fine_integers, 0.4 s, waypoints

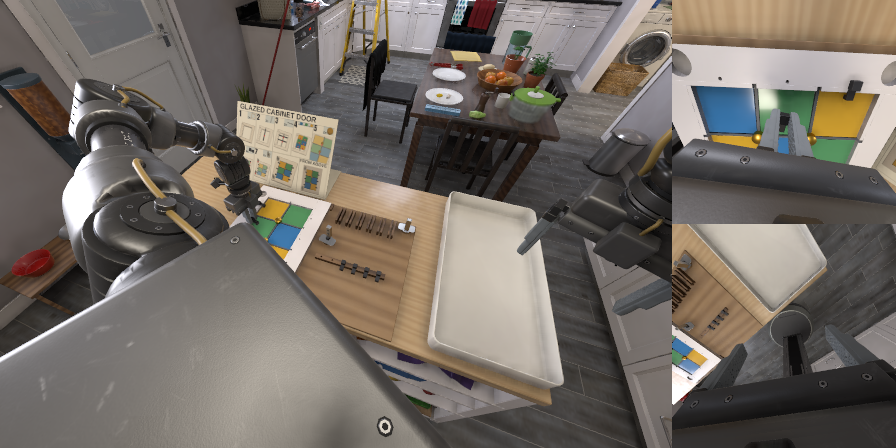R 456 -25 1305, 0 0 -100, 0 -100 0, 110. L 278 682 955, 0 0 -100, 95 30 0, 13. Base. Head 48 50. Camera 102 58 1616, 43 48 -77, 74 -67 0
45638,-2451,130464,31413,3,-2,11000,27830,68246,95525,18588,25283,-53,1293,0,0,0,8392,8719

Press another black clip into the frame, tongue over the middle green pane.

45641,-2465,130461,31413,2,-2,11000,26306,71965,94362,16257,26889,15,0,0,5,-2,8372,8716
